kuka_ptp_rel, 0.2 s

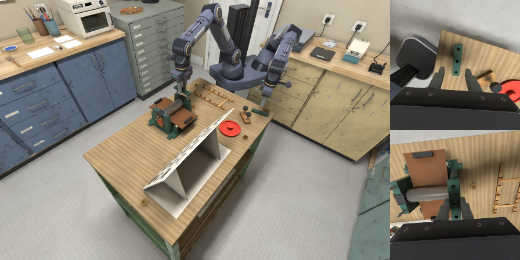R joints 72 17 17 67 -16 80 101, 260 -659 175, -1 0 -100, -38 93 0, 23. L joints -45 72 10 44 -23 81 89, 463 -232 84, 0 0 -100, 55 -84 0, 46. Torso joints 482. Base. Camera 1018 -1017 777, -58 34 -74, 48 88 4

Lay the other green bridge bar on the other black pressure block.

R: PTP_REL {A1 -0.02, A2 0.17, A3 -0.04, A4 -0.26, A5 -0.03, A6 0.09, A7 -0.06}
R: GRIP(14.3)
L: PTP_REL {A1 -0.06, A2 1.58, A3 -0.23, A4 0.08, A5 -0.05, A6 -1.63, A7 0.37}
